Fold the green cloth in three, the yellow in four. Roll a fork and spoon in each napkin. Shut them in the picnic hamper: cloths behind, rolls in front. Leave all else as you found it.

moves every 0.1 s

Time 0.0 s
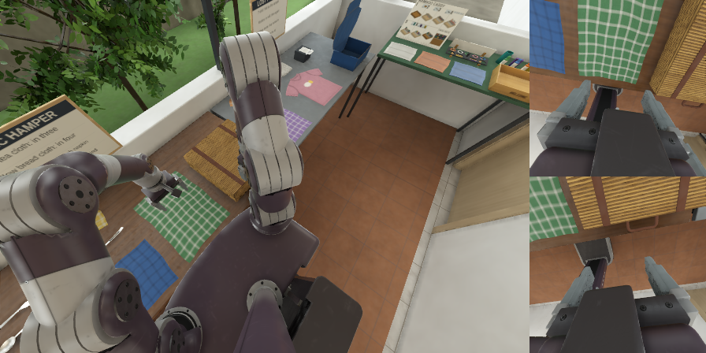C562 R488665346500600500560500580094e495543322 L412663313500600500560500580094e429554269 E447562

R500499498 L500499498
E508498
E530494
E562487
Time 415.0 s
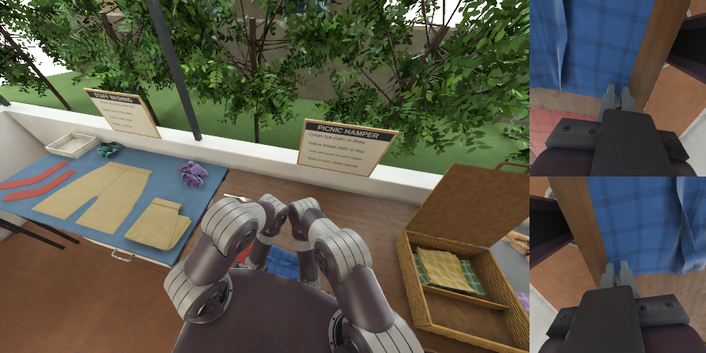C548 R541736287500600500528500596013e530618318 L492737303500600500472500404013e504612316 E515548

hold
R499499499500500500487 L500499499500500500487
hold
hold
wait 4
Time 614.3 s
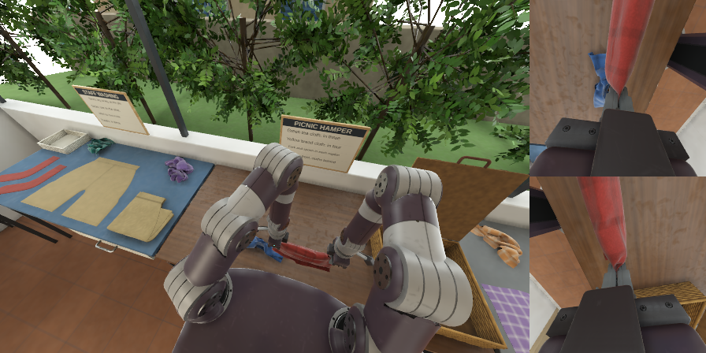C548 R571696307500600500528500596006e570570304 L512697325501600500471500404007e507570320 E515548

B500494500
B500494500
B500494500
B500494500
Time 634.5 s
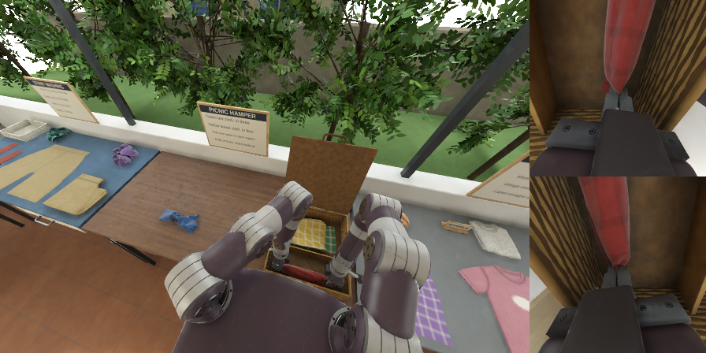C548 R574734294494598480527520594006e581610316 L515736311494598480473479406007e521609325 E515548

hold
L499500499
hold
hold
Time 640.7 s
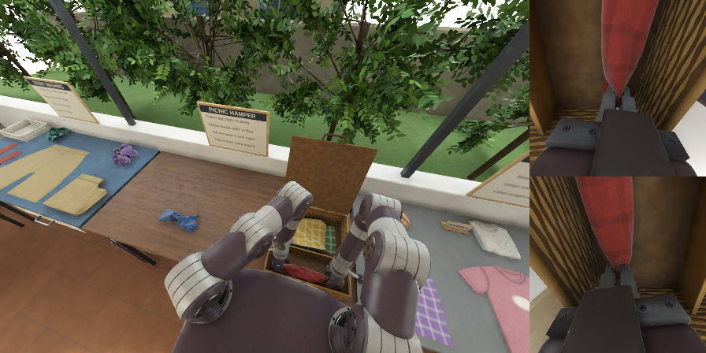C548 R574734294494598480527521594016e581610316 L515736311494598480473479406022e521609325 E515548

R499498500 L499498500
R499497500 L499497500
R500494500 L498495500501500499500
R501490501501500499500 L498491501502500499500
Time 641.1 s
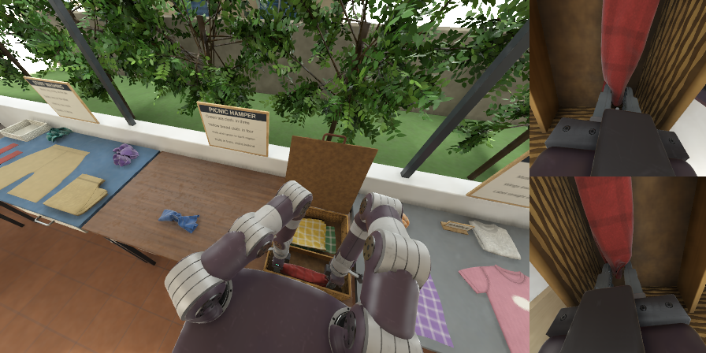C548 R575733294494598480527521594024e582609316 L515735311495598480473479406024e521608325 E515548

R502484503503500499500 L498484503503500499500
R502476505505500499500 L498476504504500499500
R502467508507500498500 L500467507507500498500
R503457513509500497500 L501458511509500497500
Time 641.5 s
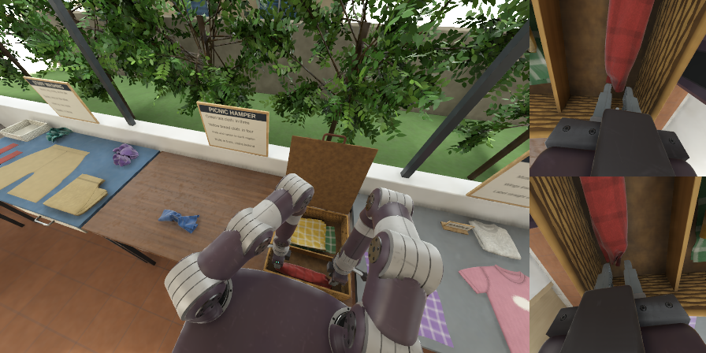C548 R576724297496599487527513595024e581598312 L515725314496599486473486405024e520598324 E515548

R500453519509500497500 L500454517510500497500
R492457527507500498500 L496458525508500498500
R483465533505500499500 L491465531505500499500
R478474535 L488474533503500500500
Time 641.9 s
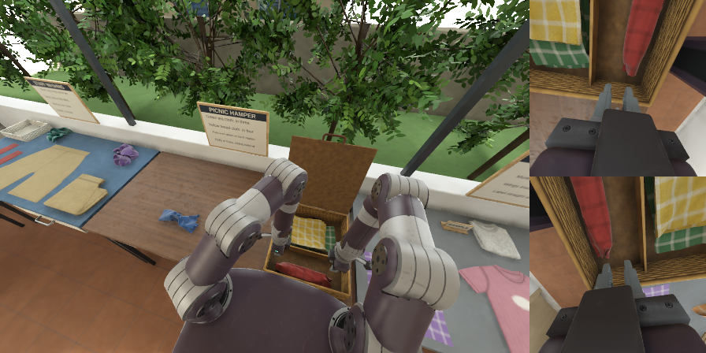C548 R573706308500600498527502596024e573580310 L514708325500600498472498404024e511580322 E515548

R477482532502500500504 L488482531502500500504
R482488524 L491488524
R488493515501500500500 L495493515501500500500
R495496507 L498496507
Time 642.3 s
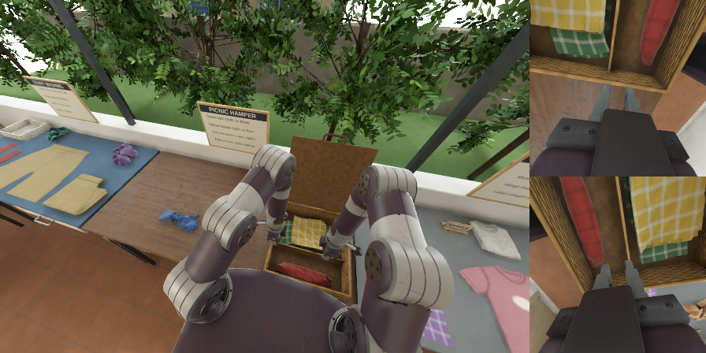C548 R567701317500600500528500596028e565575309 L511702334500600500472500404028e506575326 E515548

R498498502
hold
hold
hold
hold
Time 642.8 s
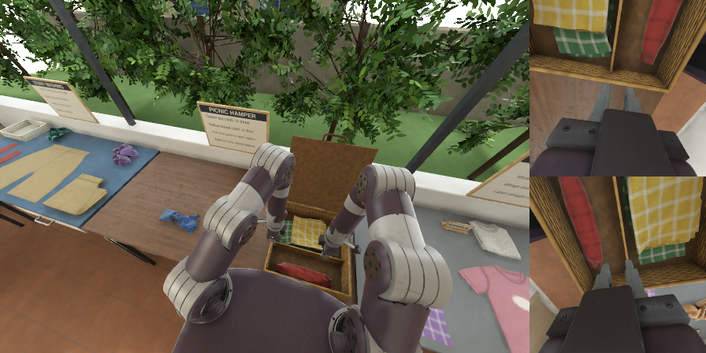C548 R566701318500600500528500596028e564575310 L511702335500600500472500404028e505575327 E515548

hold
B500502500
B500507500
B501514500
B501522500
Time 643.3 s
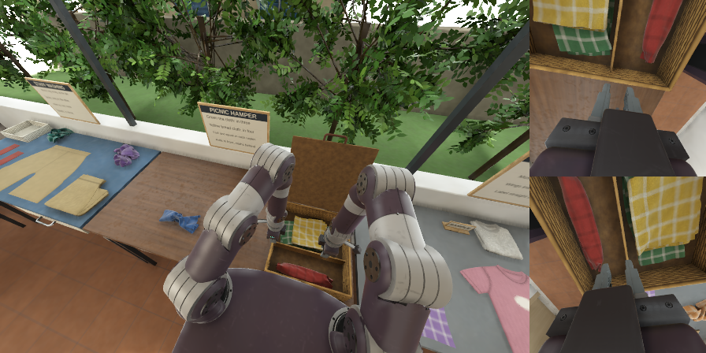C548 R565701319500600500528500596028e563575310 L510702335500600500472500404028e504575327 E515548

B501529499
R497499500 B501536499
B502542499
B502547500
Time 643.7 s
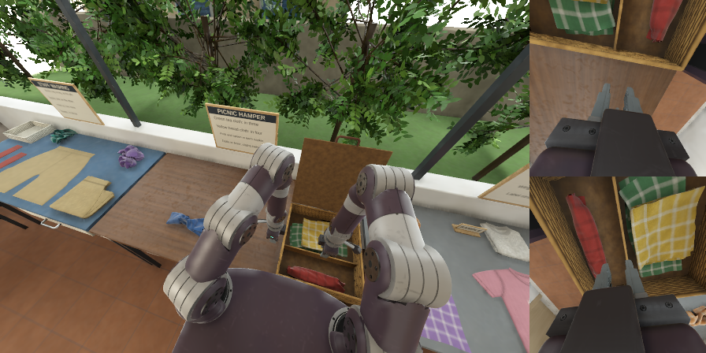C548 R566701318500600500528500596028e563575310 L510702335500600500472500404028e504575327 E515548

B502552499
B502557499
B502562499
B502566499
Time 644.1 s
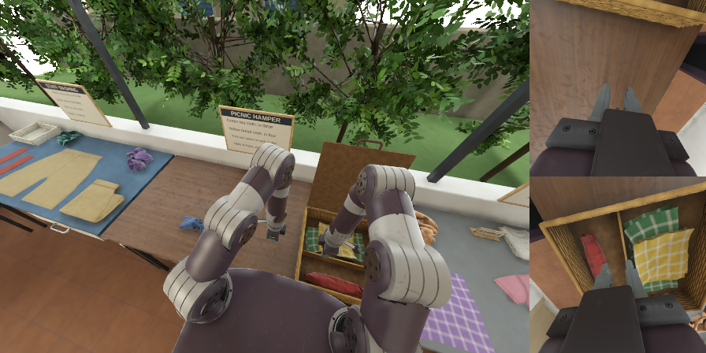C548 R566701318500600500528500596028e563575310 L510702335500600500472500404028e504575327 E515548

B503569499
B503572499
B503573499
B503575499
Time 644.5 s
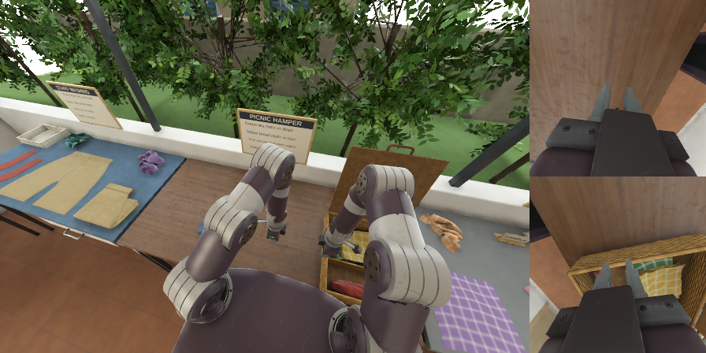C548 R566701318500600500528500596028e564575310 L511702335500600500472500404028e505575327 E515548

B503575499
B503575499
B503574499
B503573499
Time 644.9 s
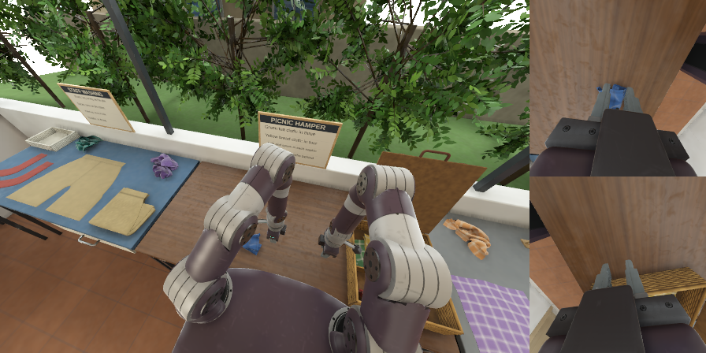C548 R566701318500600500528500596028e564575310 L511702335500600500472500404028e505575327 E515548

B503571499
B503568499
B502564499
B502560499
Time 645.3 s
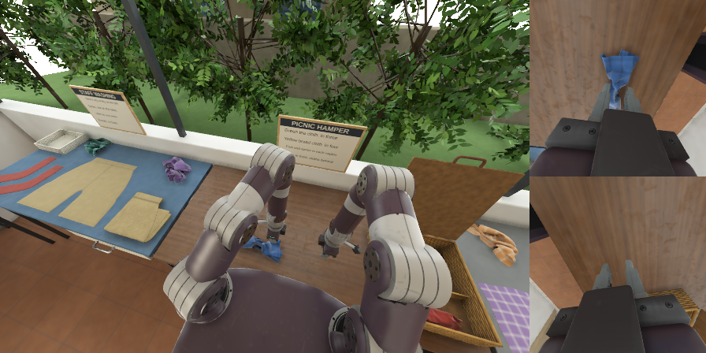C548 R566701318500600500528500596028e565575310 L511702335500600500472500404028e506575327 E515548

B502555499
B502550499
B502545499
B502539499
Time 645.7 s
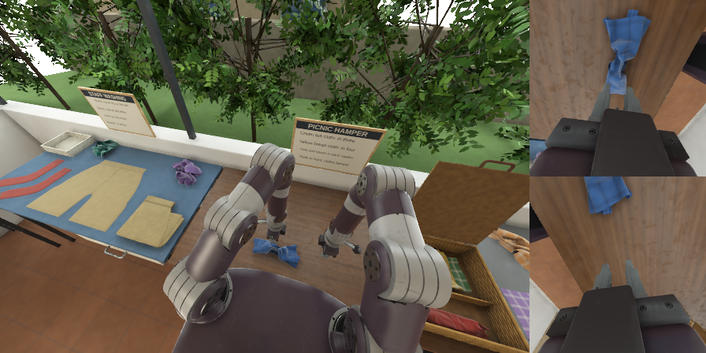C548 R566701318500600500528500596028e565575310 L511702335500600500472500404028e506575327 E515548

B501532500
B501526500
B501519500
B500512500
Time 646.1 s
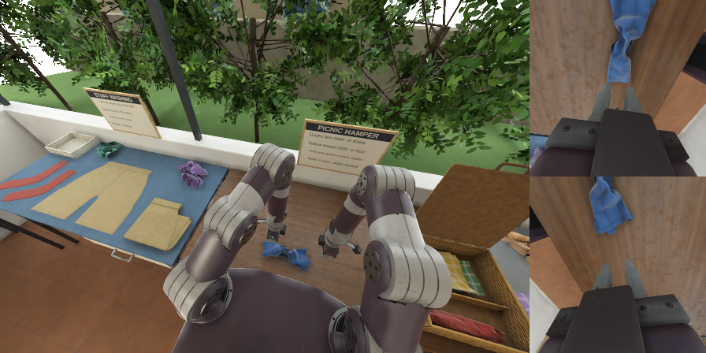C548 R567701318500600500528500596028e565575310 L511702335501600500472500404028e506575327 E515548

hold
hold
hold
hold
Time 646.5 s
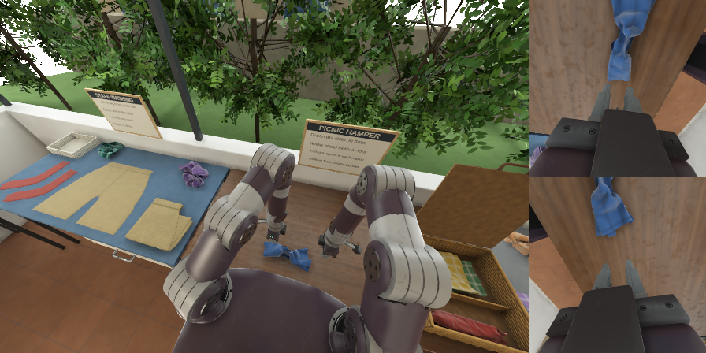C548 R566701318500600500528500596028e564575310 L511702335500600500472500404028e505575327 E515548

hold
hold
hold
hold
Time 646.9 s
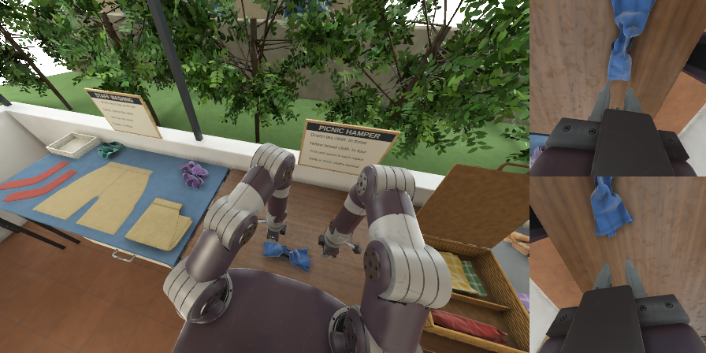C548 R566701318500600500528500596028e565575310 L511702335500600500472500404028e505575327 E515548

hold
R497503502500498500500 L498503500
R493507505500496500500e494509501 L496507502e499504504
R489512509500494500500 L494513504
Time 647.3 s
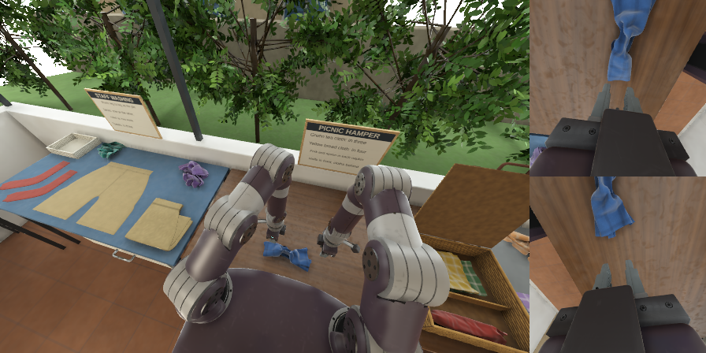C548 R565702320500600500525500597028e563576311 L510703336500600500472500404028e505576328 E515548

R486517513500491500500 L492518506500501500500
R482523516500488500500 L491523508
R481527518501485500500 L490526509501501500500
R482529517501483500500 L490528509501501500500
